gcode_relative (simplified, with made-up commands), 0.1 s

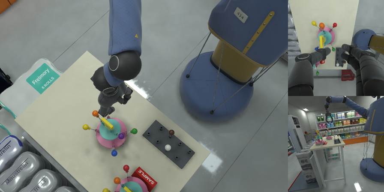R 816 -173 1173, -6 1 -100, -100 0 6, 32, tips 0 -28 176, 15 26 178, -15 27 178. Base. Camera 1018 132 2260, -26 -21 -94, -66 75 1

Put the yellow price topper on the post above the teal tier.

M2
